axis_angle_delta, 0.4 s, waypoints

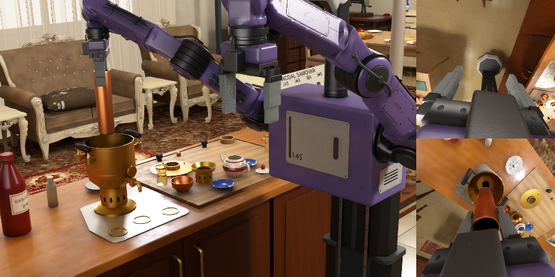R 378 -586 1341, 0 0 -100, -64 -76 0, 48. L 561 169 1409, 0 0 -100, 0 -100 0, 94. Base. Camera 1333 890 1684, -65 -70 -29, -73 69 -3

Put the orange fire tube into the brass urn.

right position: -0.3 0.1 -9.7; gripper: 3.7
left position: 0.0 0.1 0.0
base: 0.0 0.0 0.0
